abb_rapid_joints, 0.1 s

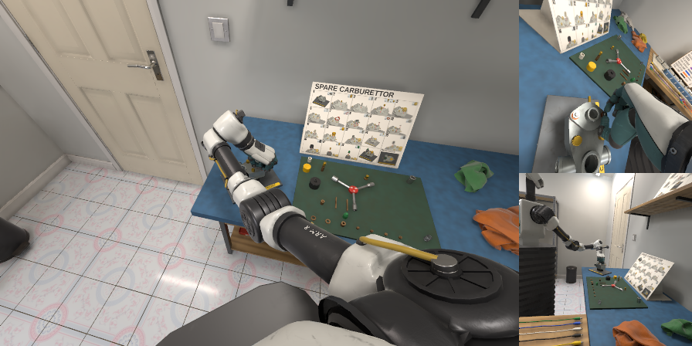R joints 47 -5 46 -36 -111 117, 541 -282 98, 0 1 -100, -50 -87 -1, 1, tips 17 34 105, 19 58 107, 6 43 70, -10 40 62, -21 39 56. Torso joints 395. Base. Head -26 49. Camera 70 -37 694, 58 -28 -76, -43 -90 0
MoveAbsJ [46.9,-5.1,46.1,-35.7,-111.2,116.7], vmax, fine, tool0;
g_MoveTo 1.3;
Set_thumb [16.9,34.2,105.4];
Set_index [18.7,57.7,107.3];
Set_middle [6.3,43.4,69.5];
Set_ring [-9.5,40.0,62.0];
Set_little [-21.4,39.2,56.4];
Set_torso [394.9];
Set_base [0.0,0.0,0.0];
Set_head [-25.7,48.8];

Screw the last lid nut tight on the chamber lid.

MoveAbsJ [36.7,-6.1,63.5,-42.1,-101.4,89.2], vmax, fine, tool0;
g_MoveTo 3.7;
Set_thumb [17.0,32.5,105.6];
Set_index [17.9,59.1,106.7];
Set_middle [6.2,43.5,69.3];
Set_ring [-9.9,40.2,61.3];
Set_little [-21.1,39.2,56.6];
Set_head [-25.6,48.7];
